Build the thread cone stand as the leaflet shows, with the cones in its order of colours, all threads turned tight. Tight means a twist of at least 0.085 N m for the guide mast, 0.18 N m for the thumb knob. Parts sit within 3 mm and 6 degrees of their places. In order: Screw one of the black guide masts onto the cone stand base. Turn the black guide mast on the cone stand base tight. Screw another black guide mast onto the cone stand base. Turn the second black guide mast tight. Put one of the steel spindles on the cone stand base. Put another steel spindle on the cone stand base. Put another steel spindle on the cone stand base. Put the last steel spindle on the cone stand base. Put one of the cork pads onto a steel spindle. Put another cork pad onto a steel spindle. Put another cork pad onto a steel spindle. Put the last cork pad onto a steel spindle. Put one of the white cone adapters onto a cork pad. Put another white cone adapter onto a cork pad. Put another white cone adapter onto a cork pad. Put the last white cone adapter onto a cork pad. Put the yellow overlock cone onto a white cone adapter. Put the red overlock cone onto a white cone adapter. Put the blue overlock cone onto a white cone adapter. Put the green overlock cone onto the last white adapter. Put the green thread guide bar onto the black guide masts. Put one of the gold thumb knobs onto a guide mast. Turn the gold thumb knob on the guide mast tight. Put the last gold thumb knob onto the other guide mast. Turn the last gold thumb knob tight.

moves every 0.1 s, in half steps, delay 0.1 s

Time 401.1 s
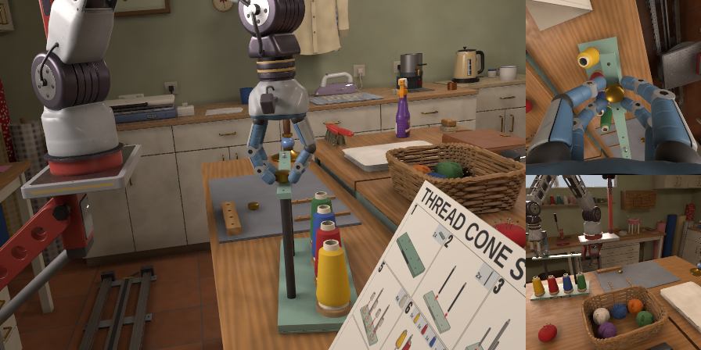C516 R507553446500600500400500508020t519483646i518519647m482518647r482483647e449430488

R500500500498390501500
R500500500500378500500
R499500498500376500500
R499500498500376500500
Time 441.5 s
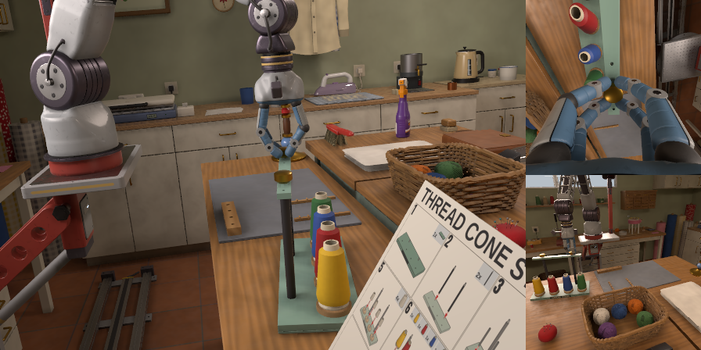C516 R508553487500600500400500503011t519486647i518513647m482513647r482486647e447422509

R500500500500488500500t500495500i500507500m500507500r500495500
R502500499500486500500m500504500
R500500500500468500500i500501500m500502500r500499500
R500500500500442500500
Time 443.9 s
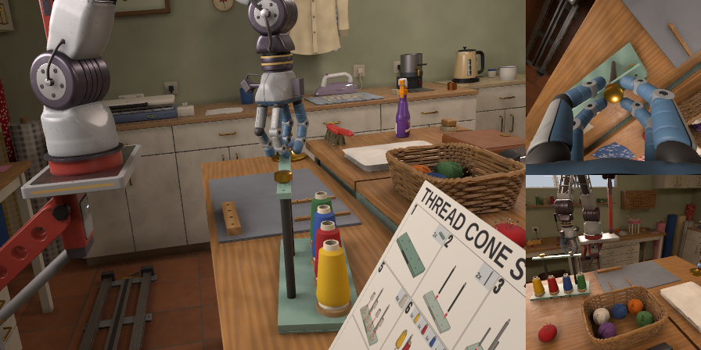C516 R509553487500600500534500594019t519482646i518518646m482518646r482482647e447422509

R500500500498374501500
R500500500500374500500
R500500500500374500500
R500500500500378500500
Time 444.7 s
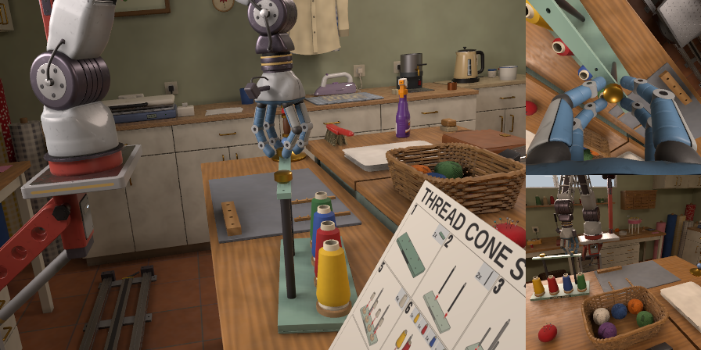C516 R509553487501600500417501555019t519482646i518518646m482518646r482482647e447422509

hold
hold
hold
R500500500500504500500t500503500i500497500m500497500r500504500
R500500500500508500500t500505500i500495500m500495500r500505500
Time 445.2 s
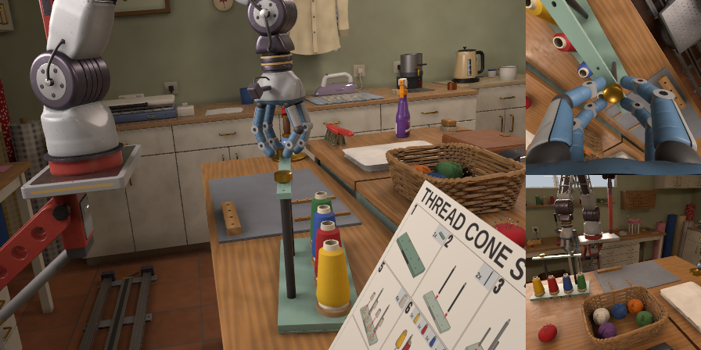C516 R509553487501600500416501554019t519482646i518518646m482518646r482482647e447422509

R500500500500512500500r500505500
R500500500500512500500t500505500i500495500m500495500r500505500
R500500500500510500500t500503499i500495498m500496498r500505498
R500500500500514500500t500508496i500488494m500488494r500513494
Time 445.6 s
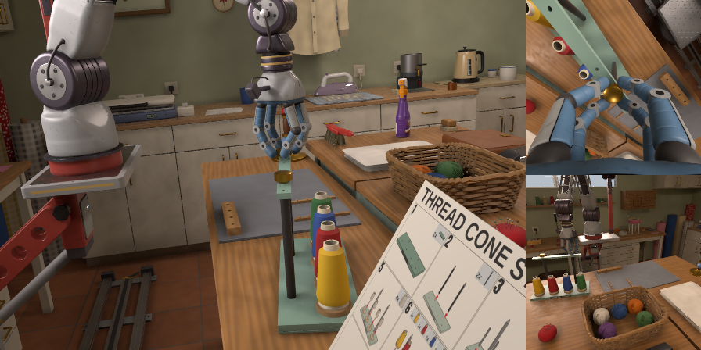C516 R509553487501600500420501560008t519488647i518512647m482513647r482488647e447422509

R500500500500532500500t500509495i500486493m500485493r500515492
R500500500500558500500t500509496i500487494m500486494r500515493
R500498500502588499500t500508497i500487495m500487495r500515494
R500498500502610499500i500487494m500488494r500515493
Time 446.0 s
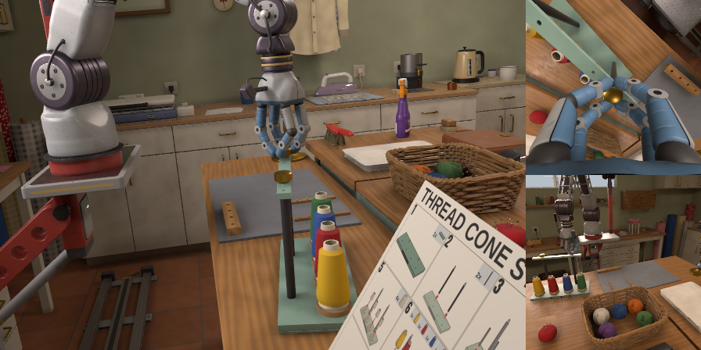C516 R509554488500600499441501580000t519493644i518507644m482507644r482492645e447422509

R499498498500622500500t499508497m500487495
R500498500500624500500i500487494r500514493
R500498500500626500500
R500498500500626500500r500514494
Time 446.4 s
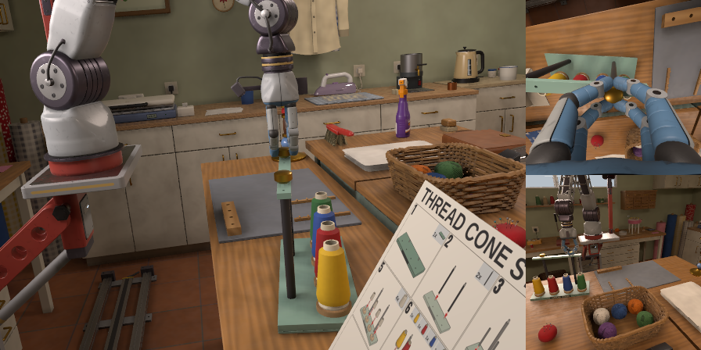C516 R509553487500600500519500598000t519493644i518507644m482507644r482492645e447422509

R500498500500626500500t499506498i500489496m500490496r500512495
R498498499500626500500t499504499i500491497m500492497r500511496
R498498499500626500500i500492497m500493497r500509496
R500500500499624498500t500503499i500494498m500495498r500507497
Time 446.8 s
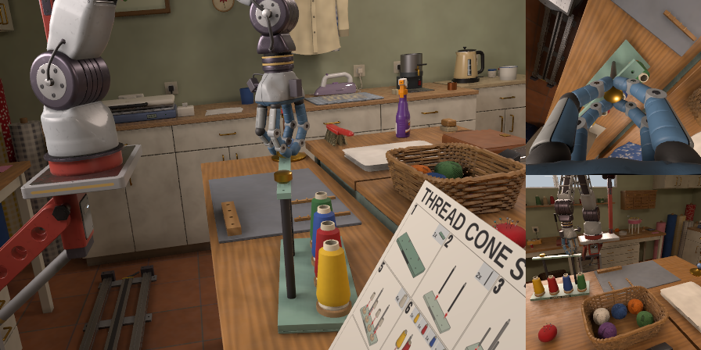C516 R509553487499600500592501538000t519493645i518508645m482508645r482492646e447422509

R500500500499624498500t500501500i500496499m500497499r500505499
R500500500500626500500t499500500i500497499m500498499r500503499
R500500500502626499500t499500500i500498500m500499500r500503499
R498500501502626499500t499499500i500499500m500499500r500501499
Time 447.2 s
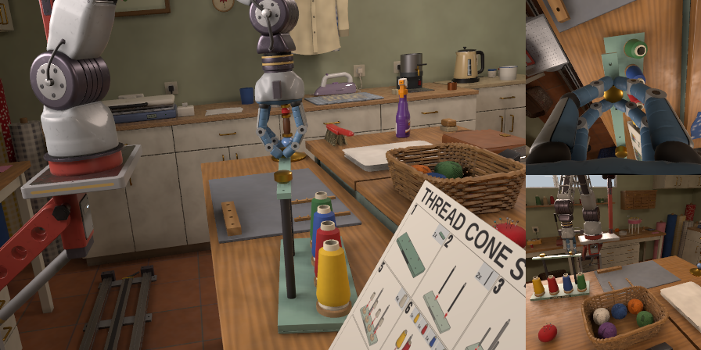C516 R509553487499600500593501464000t519493646i518508646m482508645r482492646e447422509

R498500501500626500500m500500501
R500500500500626500500t500499500i500500499r500500499
R500500500500624500500
R498500501500624500500t500499501m500501500
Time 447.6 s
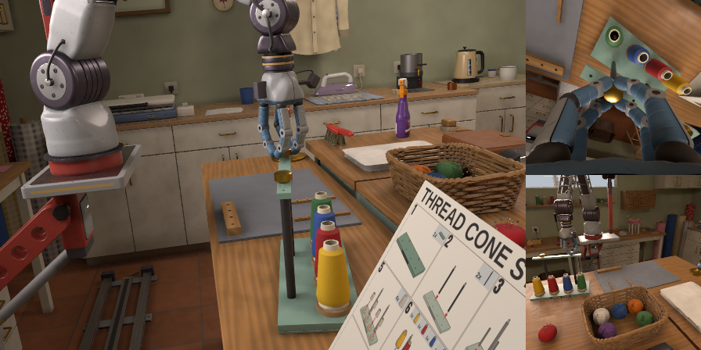C516 R509553487500600501533501406001t519492646i518509646m482508646r482491646e447422509

R500500500500626500500i500500501
R500500500500626500500
R500500500500626500500t499498500
R500500500499626498500
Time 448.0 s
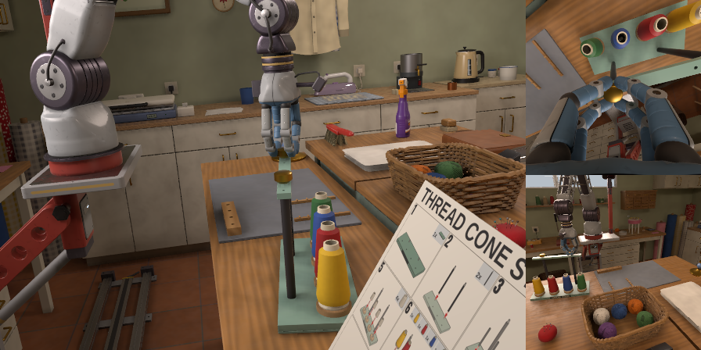C516 R509553487500600501450500414001t519492646i518509646m482508646r482490646e447422509

R500502500499626498500
R500500500500622500500i500501500
R500500500502604499500t500500501r500501500
R500500500500578500500i500500499m500499500
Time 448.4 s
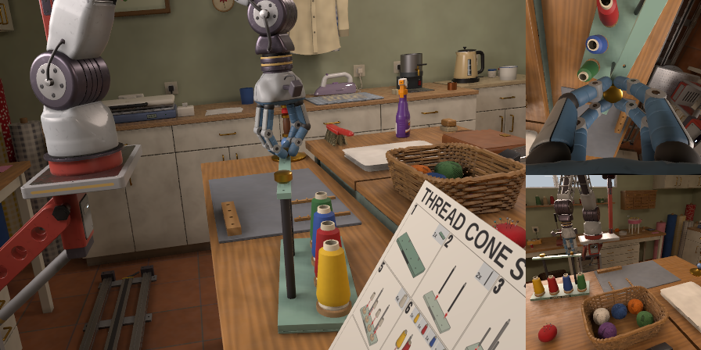C516 R509553487500600500402500481002t519491646i518509646m482508646r482490646e447422509

R500500500500544500500i500499499r500502499
R500502500500518500500t499500500i500499500r500502499
Rm500501500
Ri500500501r500501500
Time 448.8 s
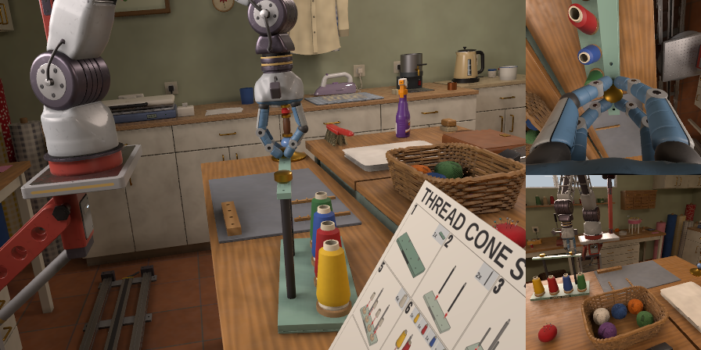C516 R509553487501600500400501509001t519491646i518509646m482508646r482490646e447422509

R500500500t500499500
R500500500500498500500t500498500i500501500m500502501r500500499
R500500500500494500500t500496500i500504500m500505501r500497500
R500500500500490500500t499493501i500508500m500508501r500494500
R500500500500488500500t499492501i500508500m500509501r500493500
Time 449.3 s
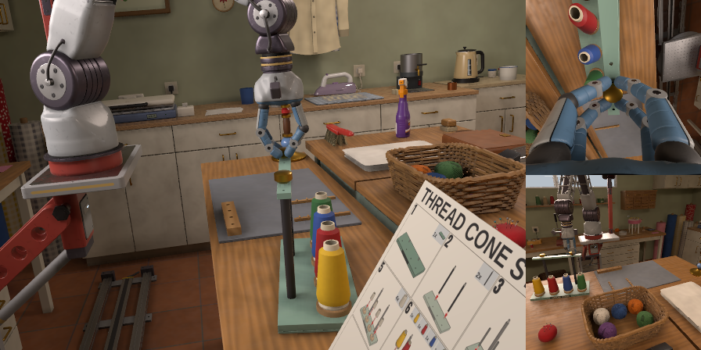C516 R509553487501600500400501505008t519488646i518511646m482511646r482488646e447422509

R500500500500490500500t499494500i500507500m500508501r500494500
R500500500500490500500t500497500m500503500r500497500
R500500500500478500500t500499500i500501500m500501500
R500500500500456500500
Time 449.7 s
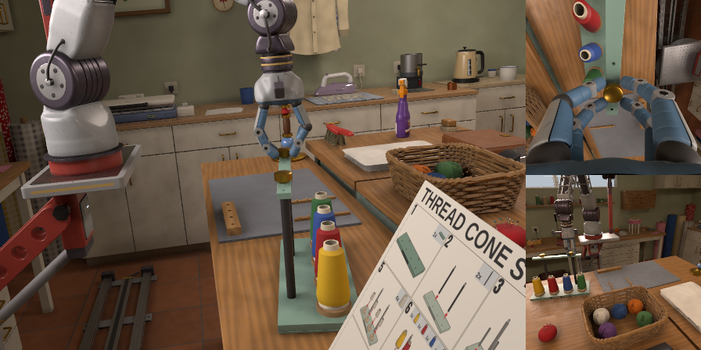C516 R509553487501600500400501491020t518482647i518518646m482518646r482482646e447422509

R500500500500428500500
R500500500500400500500
R500500500500382500500
R500500500500376500500
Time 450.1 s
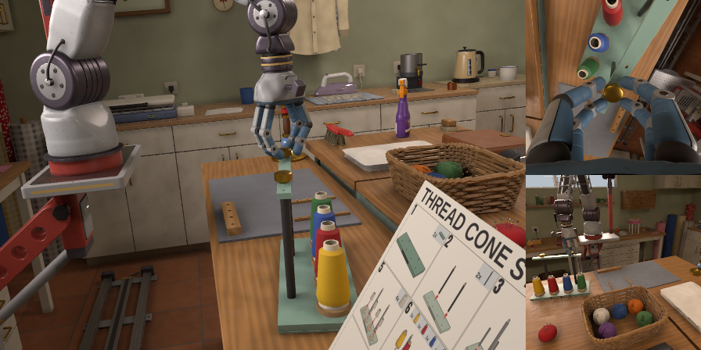C516 R509553487501600501422501437020t518482647i518518646m482518646r482482646e447422509

R500500500498374501500
R499500498498374501500
R500500500500374500500
R500500500501376502500
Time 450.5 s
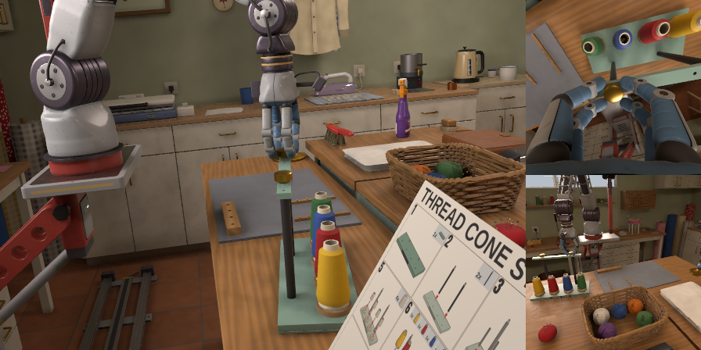C516 R508553487500600500498500400020t518482647i518518646m482518646r482482646e447422509

R500500500500376500500
R500500500500374500500
R500500500500374500500
R502500499498374501500
